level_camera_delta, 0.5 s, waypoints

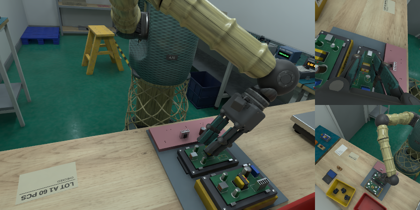R 184 360 374, -54 81 -21, -36 0 93, 26. Camera 441, 6 56 83, 99 -11 0

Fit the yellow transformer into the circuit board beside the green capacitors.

R500507501500500500474
